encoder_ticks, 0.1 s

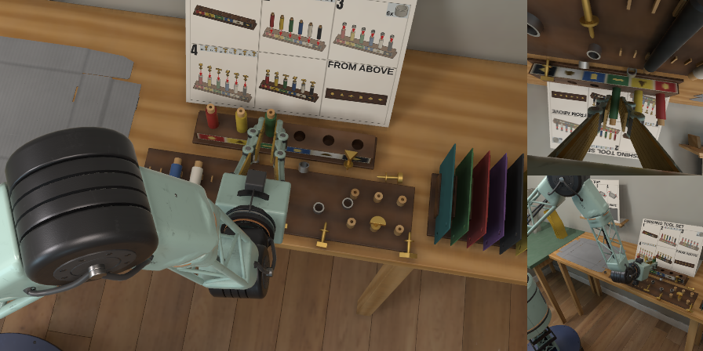R joints 54 52 117 -69 -60 11, 726 -501 81, 89 14 -42, -16 99 0, 20. Torso joints 148. Base. Camera 216 -661 1278, 33 11 -94, 31 -95 0
2667,2643,3376,1267,1361,2178,20,148,0,0,2048

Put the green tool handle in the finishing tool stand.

2666,2654,3375,1274,1358,2167,0,148,0,0,2048
